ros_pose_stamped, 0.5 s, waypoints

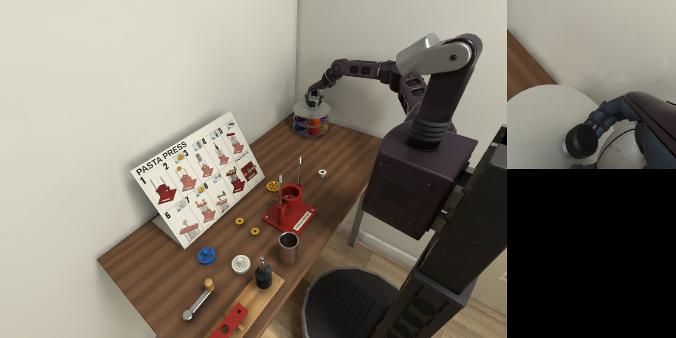R 604 -402 141, 0 0 -100, 97 23 0, 38, tips 13 16 105, 21 68 106, 6 66 106, -8 34 56, -18 33 50. Base. Camera -46 574 739, 58 -49 -65, -70 -71 -8
pose: {position: {x: 0.6038, y: -0.4020, z: 0.1412}, orientation: {x: 0.621, y: 0.784, z: 0.000, w: 0.002}}
gripper: {position: 0.0380}
thumb: {thumb_x: 0.0131, thumb_y: 0.0164, thumb_z: 0.1046}
index: {index_x: 0.0213, index_y: 0.0678, index_z: 0.1058}
middle: {middle_x: 0.0059, middle_y: 0.0663, middle_z: 0.1061}
ring: {ring_x: -0.0083, ring_y: 0.0341, ring_z: 0.0557}
little: {little_x: -0.0183, little_y: 0.0329, little_z: 0.0503}
base: {forward: 0.0000, left: 0.0000, turn_left: 0.000}

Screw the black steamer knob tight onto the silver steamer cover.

pose: {position: {x: 0.6053, y: -0.3709, z: 0.1392}, orientation: {x: 0.622, y: 0.783, z: -0.001, w: 0.001}}
gripper: {position: 0.0334}
thumb: {thumb_x: 0.0132, thumb_y: 0.0161, thumb_z: 0.1047}
index: {index_x: 0.0198, index_y: 0.0623, index_z: 0.1050}
middle: {middle_x: 0.0051, middle_y: 0.0617, middle_z: 0.1049}
ring: {ring_x: -0.0083, ring_y: 0.0341, ring_z: 0.0549}
little: {little_x: -0.0182, little_y: 0.0329, little_z: 0.0503}
base: {forward: -0.0002, left: -0.0003, turn_left: -0.002}
